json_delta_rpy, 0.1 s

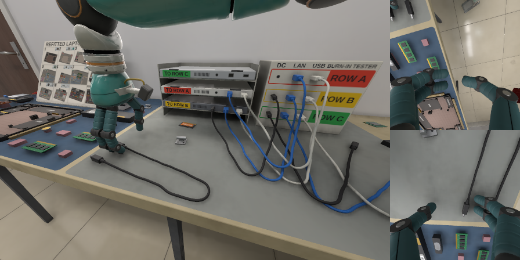R 469 163 23, 9 4 -100, -97 23 -8, 72, tips 0 -45 145, 12 44 146, -12 44 147. L 367 374 112, 5 6 -100, -85 53 -1, 22, tips 0 20 129, 12 -19 131, -12 -19 131. Base. Head 0 29. Camera 193 0 189, 88 0 -48, 0 -100 0

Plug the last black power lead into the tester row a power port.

{"right": {"position": {"x": -3.0, "y": 1.1, "z": 0.3}, "rotation": {"roll": 0.4, "pitch": 0.8, "yaw": -0.5}, "grip": 0.41, "thumb": {"thumb_x": 0.0, "thumb_y": 4.2, "thumb_z": -5.3}, "index": {"index_x": 0.0, "index_y": -2.4, "index_z": -3.3}, "middle": {"middle_x": 0.0, "middle_y": -2.3, "middle_z": -3.3}}, "left": {"grip": 0.18}}
